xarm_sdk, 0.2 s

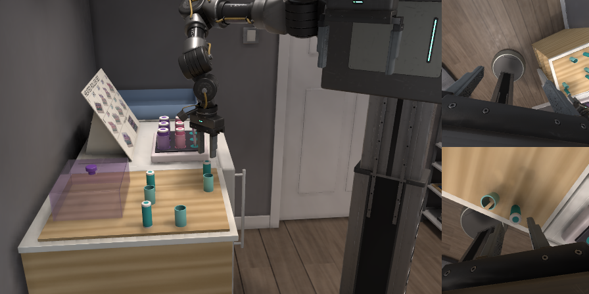R 196 -505 112, 0 0 -100, -21 -98 0, 43. L 458 -7 480, 0 0 -100, 0 -100 0, 110. Base. Camera 1235 196 622, -79 -49 -37, -53 85 0
right.set_servo_cartesian([196.3, -505.0, 112.2, -179.9, -0.2, -12.4])
right.set_gripper_position(329)
left.set_servo_cartesian([457.5, -6.9, 479.6, -180.0, 0.0, 0.0])
left.set_gripper_position(850)
base.move(0.0, 0.0, 0.0)

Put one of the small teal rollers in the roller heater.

right.set_servo_cartesian([196.4, -505.3, 90.0, -179.8, -0.2, -12.4])
left.set_servo_cartesian([457.2, -7.0, 479.8, -180.0, 0.0, 0.0])
